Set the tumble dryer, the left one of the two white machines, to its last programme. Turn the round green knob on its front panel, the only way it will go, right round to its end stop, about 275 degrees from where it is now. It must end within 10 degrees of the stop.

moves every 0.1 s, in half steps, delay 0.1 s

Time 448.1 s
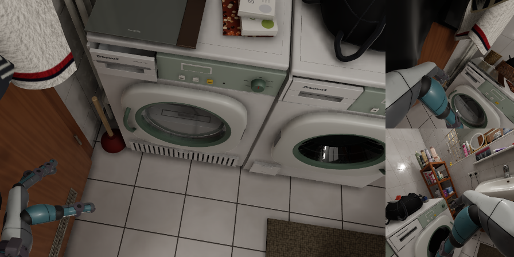C564 R598677257502552585596476512119t521486652i530630654m506630655e526673103 L436686301562556555571489431119t521513652i530370654m506370654e352644162

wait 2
L507504503
L516510507500498500500e504514514
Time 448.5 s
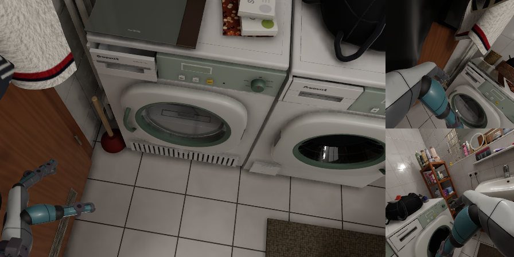C564 R598677257502552585596476512119t521486652i530630654m506630655e526673103 L436686301562556555571489431119t521513652i530370654m506370654e352644162

L525516510e510522524
L535522516499496503500e519534535
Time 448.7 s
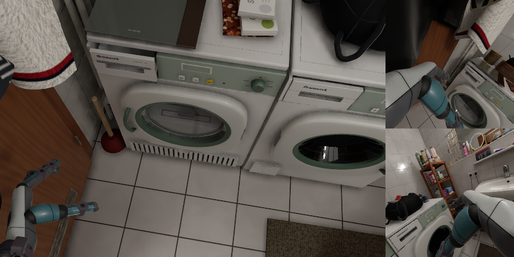C564 R598677257502552585596476512119t521486652i530630654m506630655e526673103 L439687302562555556572489431119t521513652i530370654m506370654e354647165

L546526519499496503500e527542540
L556524522501494502500e527544552
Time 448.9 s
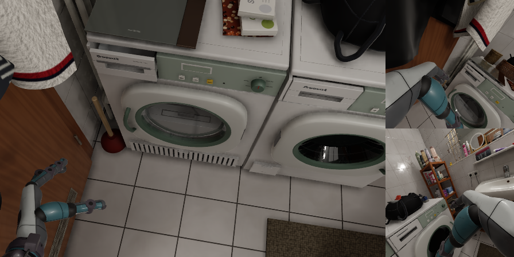C564 R598677257502553585596476512119t521486652i530630654m506630655e526673103 L444690304560556557573490433119t521514652i530370654m506370654e356651169

L562524525504494502500e532548560
L569522528505494504500e536550567
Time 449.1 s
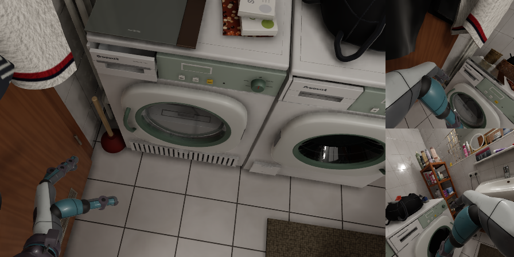C564 R598677257502552585596476512119t521486652i530630654m506630655e526673103 L448692306559556558574490434119t521514652i530370654m506370654e358654172

L575512531507494503500e546552572
L578506532507492503500e545550578
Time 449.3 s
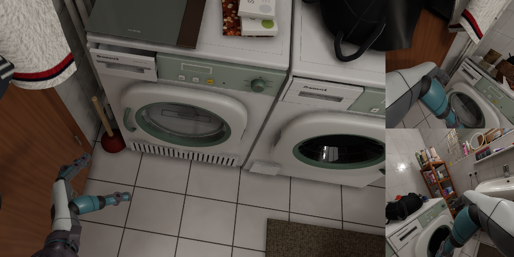C564 R598677257502552585596476512119t521486652i530630654m506630655e526673103 L456694309557555561576493435119t521514652i530370654m506370654e362659178

L578502532509492504500e549546580
L579494534512492504500e548542583
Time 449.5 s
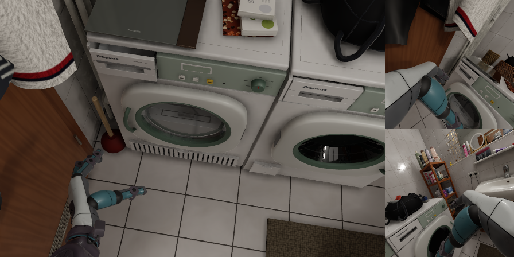C564 R598677257502552585596476512119t521486652i530630654m506630655e526673103 L466694314554553565578497438119t521514652i530370654m506370654e369667190

L576486533515492505500e552538581
L571478532516492504500e550532578
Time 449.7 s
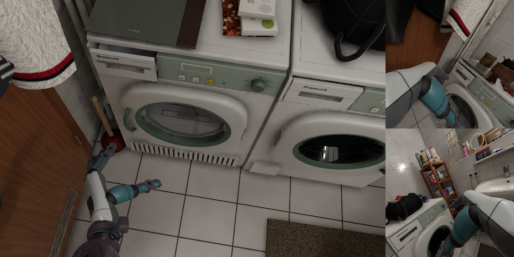C564 R598677257502552585596476512119t521486652i530630654m506630655e526673103 L474693317551551570580501440119t521514652i530370654m506370654e375671199

L564474529517492501500e546526572
L560470525517494501500e543520567
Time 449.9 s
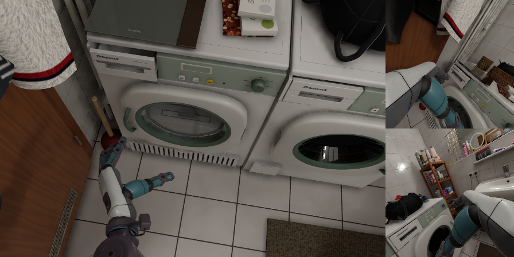C564 R598677257502552585596476512119t521486652i530630654m506630655e526673103 L480690320548546574582506443119t521514652i530370654m506370654e380674206

L550470521514494501500e538516559
L541472517514494501500e533512550
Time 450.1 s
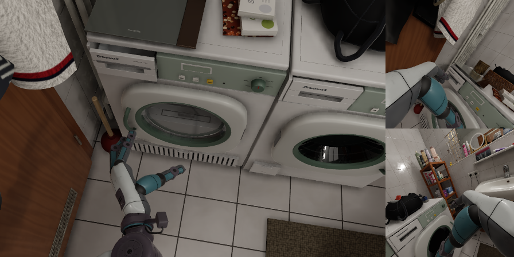C564 R598677257502552585596476512119t521486652i530630654m506630655e526673103 L485688322547543577583509445119t521514652i530370654m506370654e382675209

L532476514512496500500e525508541
L523480512509498499500e518504529
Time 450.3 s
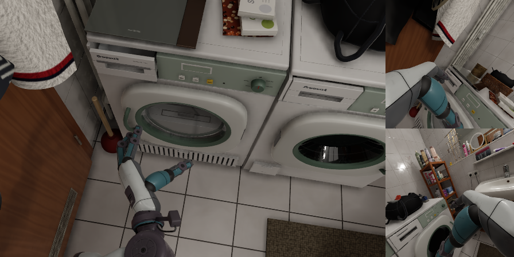C564 R598677257502553585596477512119t521486652i530630654m506630655e526673103 L488685324545539580584512448119t521514652i530370654m506370654e386676215

L515488505506498499500e510502517
hold
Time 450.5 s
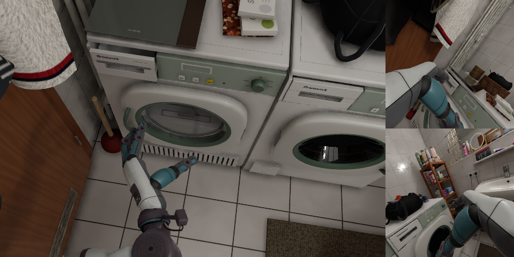C564 R598677257502552585596476512119t521486652i530630654m506630655e526673103 L491682325544536582585513449119t521514652i530370654m506370654e389677219

hold
hold
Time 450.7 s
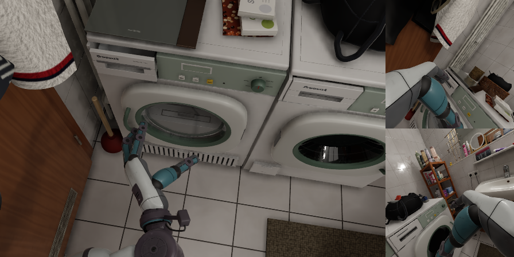C564 R598677257502552585596476512119t521486652i530630654m506630655e526673103 L491682325544536582585513449119t521514652i530370654m506370654e389677219

hold
hold
R499512498498500501500e484512505 L497510499498500501500
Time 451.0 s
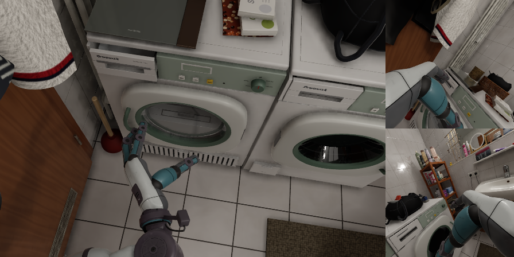C564 R598677257502552585596476512119t521486652i530630654m506630655e526673103 L491682325544536582585513449119t521514652i530370654m506370654e389677219

R495532496e462532514 L495526496498500504500e495508496
R491552496498500504500e449552520 L492544495e492518495
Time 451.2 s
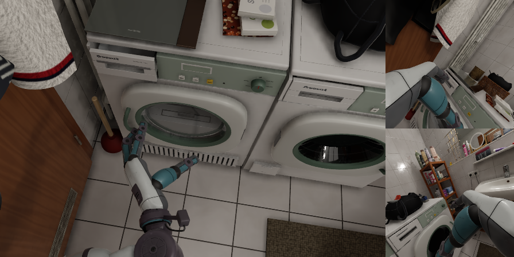C564 R598679257501553585597477513119t521486652i530630654m506630655e525674104 L491684325544537582585513449119t521514652i530370654m506370654e389677219

R495554499e449562524 L495550496e495528496
R500554500e453564526 L498554501500500500500e499534498
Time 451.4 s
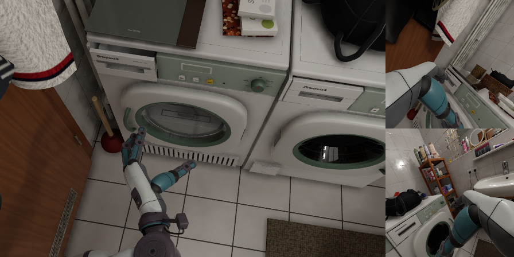C564 R597686256500554584597479513119t521486652i530630654m506630655e520678105 L489690324543538582585514449119t521514652i530370654m506370654e388678218

R503550501e461560524 L501552502e502538499
R501544502e469558521 L503546501e502538499
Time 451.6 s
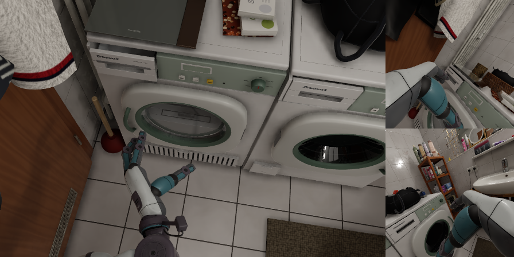C564 R597692256500554584597479513119t521486652i530630654m506630655e515685108 L489696324543539582585514449119t521514652i530370654m506370654e387682218

R501534502e478554518 L502538499e500540500
R500534500e482554516 L501536502e499540503
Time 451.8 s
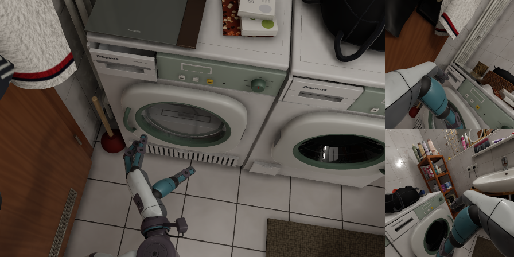C564 R597697256501554584597479513119t521486652i530630654m506630655e511694110 L490701324543539582585514449119t521514652i530370654m506370654e388688218

R503534501e482554516 L501536502e499542503
R501536502e483554518 L503538501502500499500e501542502
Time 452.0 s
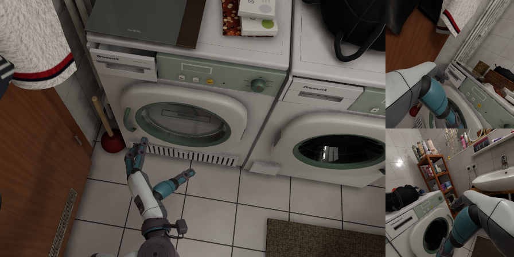C564 R597701256501554584597479513119t521486652i530630654m506630655e509699112 L490705324543539582585514449119t521514652i530370654m506370654e388692218

R504536502502500499500e484552517 L503538501e501542502
R501536502e482552516 L504538502e501542502
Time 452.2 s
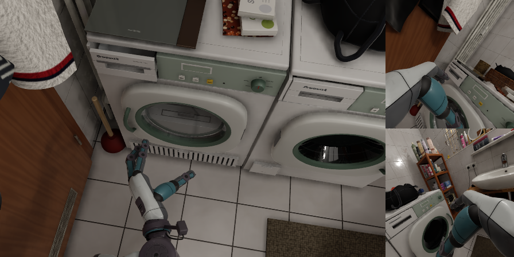C564 R597704256501554584597478513119t521486652i530630654m506630655e508702113 L490708324543538582585514449119t521514652i530370654m506370654e388695218

R503534501e483550518 L502536503502500499500e501542502
R503534501e483550518 L502534503e501542502
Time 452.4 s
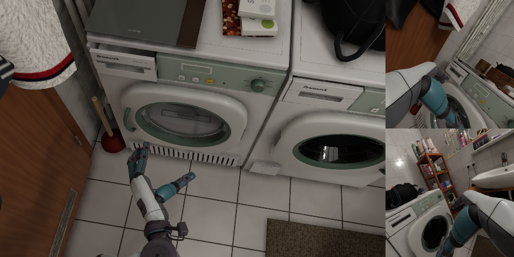C564 R597709256501553585597478513119t521486652i530630654m506630655e506710115 L490713325543538582585514449119t521514652i530370654m506370654e388701218

R504534502501500497500e481548519 L503536501501500497500e501542502
R502530503e480548521 L503534501e501542502
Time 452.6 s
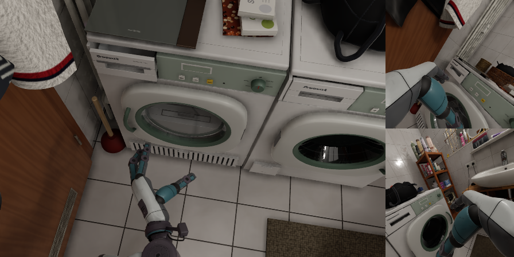C564 R598712256501553585597478513119t521486652i530630654m506630655e504715117 L490717325543537582585514449119t521514652i530370654m506370654e388706219

R504520502e481546523 L504524502e502540503
R504508502502500499500e483530522 L502510503502500499500e502526503
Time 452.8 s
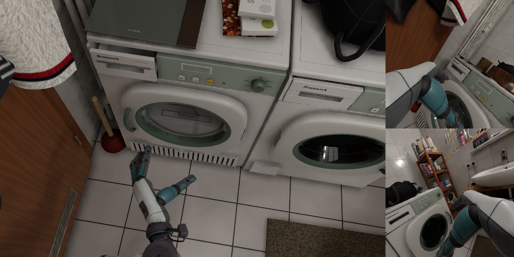C564 R598714257501553585596477513119t521486652i530630654m506630655e502720120 L491720325544537582585513449119t521514652i530370654m506370654e389710219

R501500502e487512513 L501500502
Re493500504
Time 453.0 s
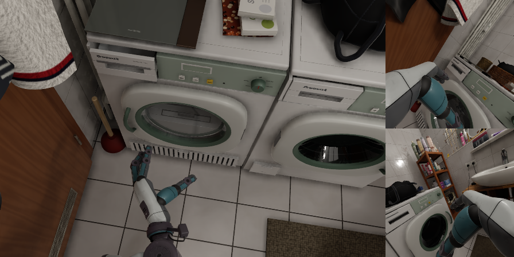C564 R598714257502552585596476513119t521486652i530630654m506630655e501722122 L491719325544536582585513449119t521514652i530370654m506370654e389711219

hold
hold
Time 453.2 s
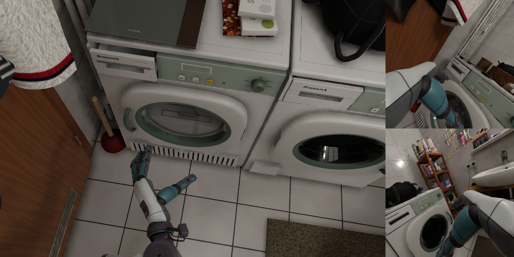C564 R598714257502552585596476513119t521486652i530630654m506630655e501721122 L491719325544536582585513449119t521514652i530370654m506370654e389711219

L515502505504500502500t500499500i500501500m500501500
L533502512506498506500t500496501i500504501m500504500
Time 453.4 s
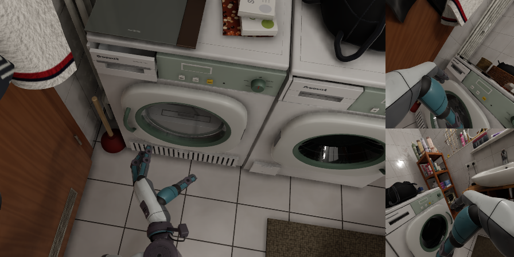C564 R598714257502552585596476513119t521486652i530630654m506630655e501721122 L491719325544536582585513449119t521514652i530370654m506370654e389711219

L553500522510496508500t500493501i500507501m500508500
L568498527513494511500t500491501i500509501m500510500
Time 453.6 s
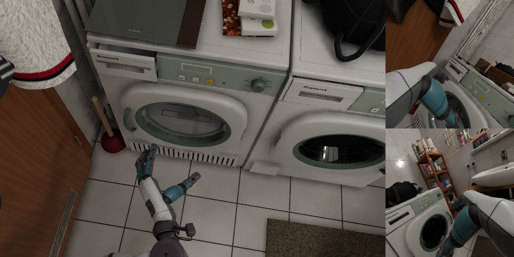C564 R598714257502553585596476513119t521486652i530630654m506630655e501721122 L497719328541534584585518451115t522510653i530375655m506374654e396714222

L586498534517492513500t500490500i500510500m500511500e587528566
L600498542519492516500t500490500i500510500m500511500e596522596
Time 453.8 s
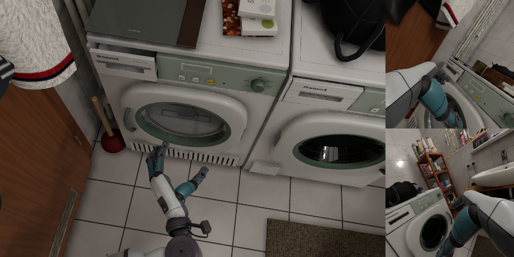C564 R598714257502553585596476513119t521486652i530630654m506630655e501722122 L505719331538531587585525454101t522503653i530382655m506381654e405717227

L605498549522492517500t500489500i500510500m500511500e606516590
L606498550522492517500t500491501i500504500m500503500e617512565
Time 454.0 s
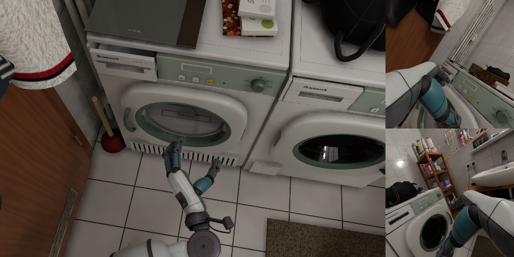C564 R598714257502553585596476513119t521486652i530630654m506630655e501721122 L516718336533526591585534460089t522497653i530388655m506388654e416719237

L606498550520492518500t500498500i500499500m500501500e619506556
L603498554519492516500t500499500i500501500m500502500e617498565
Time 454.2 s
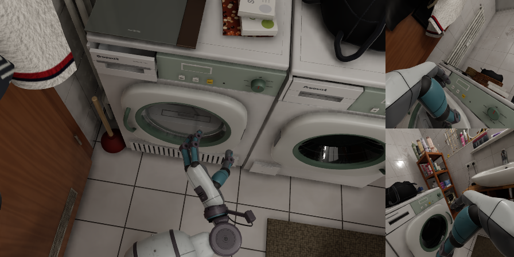C564 R598714257502553585596476513119t521486652i530630654m506630655e501721122 L527718342528520594584543466083t522493654i530389655m506389654e429720243

L599498559519492516500t500495500i500504500e606484590
L593498565519492516500t500482500i500513500m500507500e603474592
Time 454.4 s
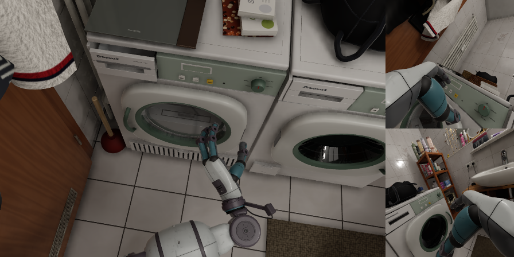C564 R598714257502553585596476513119t521486652i530630654m506630655e501721122 L535718346525516596583548471083t522493653i530389655m506390654e435720247

L578498567519494516500t499500500i500500499m500501500e596472573
L565500564516496514500i500498500e585474551
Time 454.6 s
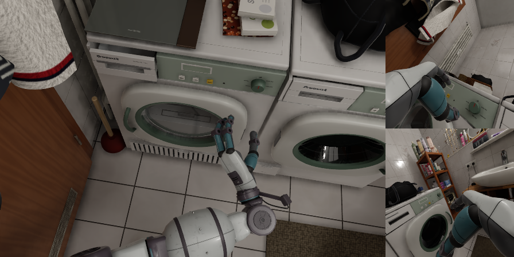C564 R598714257502553585596476513119t521486652i530630654m506630655e501721122 L546717355520508598580557479067t522483654i530397655m506394654e452716260

L546500556512496512500e567476541
L533500550508496509500e551478534
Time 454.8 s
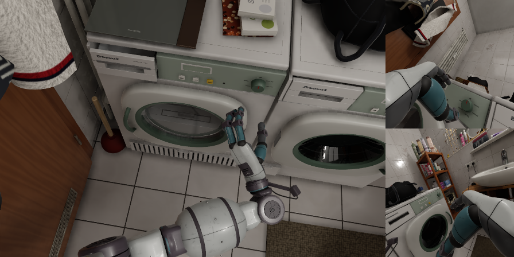C564 R598714257502553585596476513119t521486652i530630654m506630655e501721122 L551717360518504598578560483077t521490654i530392655m506392654e456714263

L518502541506498506500t501501500
L510500531505500504500
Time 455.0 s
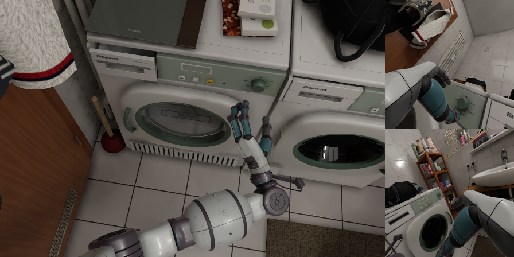C564 R598715257502553585596476513119t521486652i530630654m506630655e501722122 L554717366516501599576563487079t521492654i530392655m506392654e464711268

L503502517502500503500
hold
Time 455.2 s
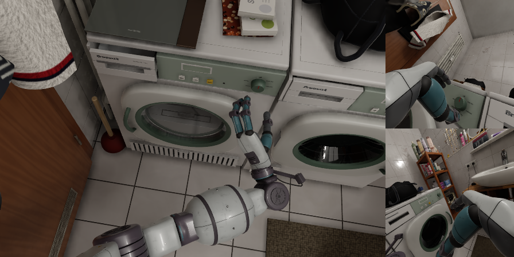C564 R598714257502553585596476513119t521486652i530630654m506630655e501722122 L554717368516499599575564488080t521492654i530392655m506392654e466710269

hold
hold
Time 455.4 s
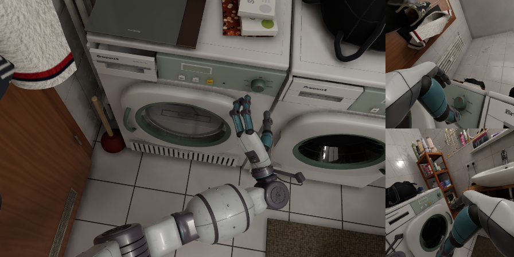C564 R598714257502553585596476513119t521486652i530630654m506630655e501722122 L554717368516500599575565488080t521492654i530392655m506392654e466710269

L503498520t500499500m500502500
L508496540t500496500i500504500m500505500
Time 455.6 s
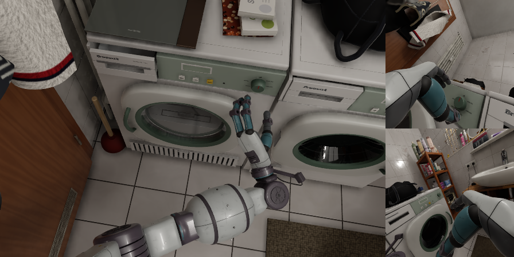C564 R598714257502553585596476513119t521486652i530630654m506630655e501722122 L555717369516500599575565488079t521492654i530392655m506392654e466710270

L511494557499500498500t500492500i500508500m500509500
L511496557t500490500i500510500m500510500
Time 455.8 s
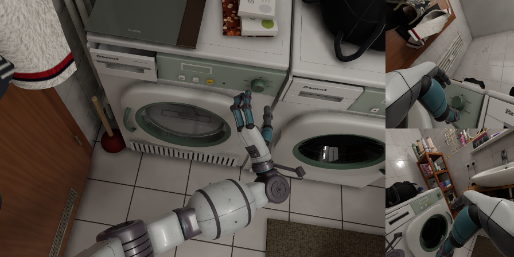C564 R598714257502553585596476513119t521486652i530630654m506630655e501722122 L556716375516500599576564488072t522489654i530396655m506397654e469707272

L508496551t500490500i500511500m500511500
L507498542t500490500i500511500m500511500
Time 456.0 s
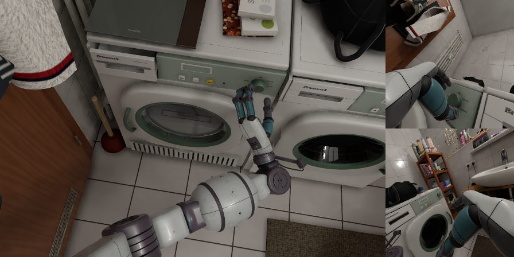C564 R598714257502553585596476513119t521486652i530630654m506630655e501722122 L557716380516500599576564488059t522482654i530402655m506403654e472705275

L505500532t500491500i500511500m500511500
L503500520t500491500i500511500m500511500
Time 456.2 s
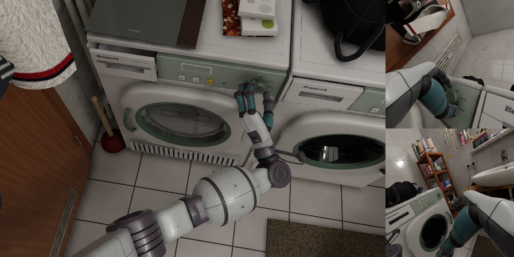C564 R598714257502553585596476513119t521486652i530630654m506630655e501722122 L557716384516500599576564488049t522478654i530408655m506409655e474704276

L501500509t500490500i500506500m500505500
Lt500502500i500506500m500505500
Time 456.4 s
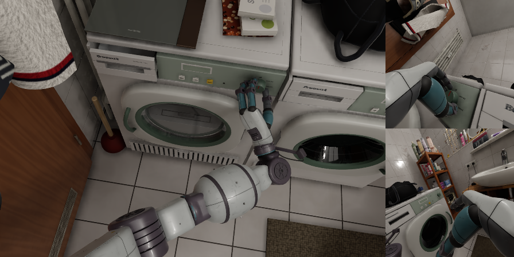C564 R598715257502553585596477513119t521486652i530630654m506630655e501722122 L558716385516500599576564487039t522474654i530414655m506416655e475703277

Lt500495498i500504499m500501499
Lt500486496i500509497m500504498
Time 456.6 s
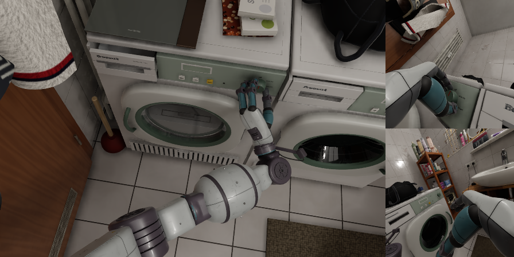C564 R598714257502553585596476513119t521486652i530630654m506630655e501722122 L558716385516500599576564487037t522474654i530416655m506416655e475703277

Lt501479495i500510497m500505498
Lt501479495i500510497
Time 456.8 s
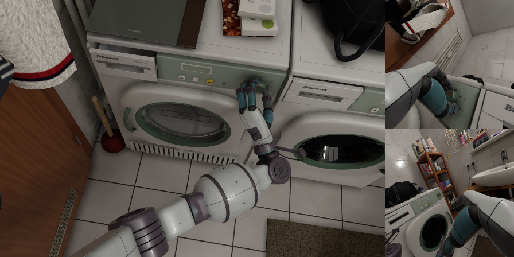C564 R598714257502553585596476513119t521486652i530630654m506630655e501722122 L558716385516500599576564487035t522473653i530418654m506417654e475703277

Lt501478495i500512497m500506498
hold
Lt501476495i499514497m500508498e510506478
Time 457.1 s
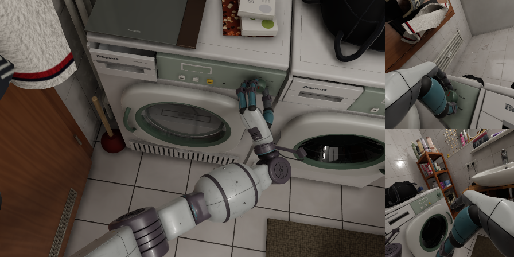C564 R598715257502553585596476513119t521486652i530630654m506630655e501722122 L558716385516500599576564487034t522472653i530418654m506417654e475703277

Li499514496e518512461
Le522514456
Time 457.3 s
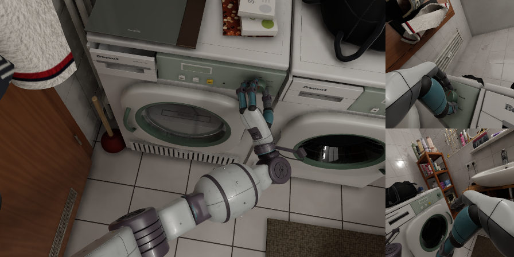C564 R598714257502553585596476513119t521486652i530630654m506630655e501721121 L558716385516500599576564487034t522472653i530418654m506417654e476704275

L500500500e523512460
Le524510459
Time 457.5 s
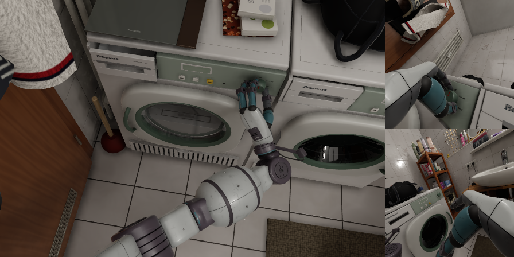C564 R598715257502553585596477513119t521486652i530630654m506630655e501721121 L558715385516500599576564487033t521472653i530419654m505418654e478705271

Le527506460
L499502498e528502462
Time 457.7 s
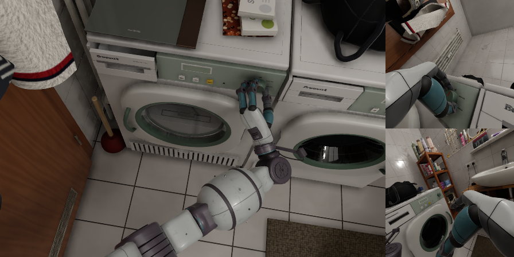C564 R598714257502553585596476513119t521486652i530630654m506630655e501722122 L558715385516500599576564487033t521472653i530419654m505417654e481706267

L499502498501500502500e528500464
L499502498502500515500e507504481
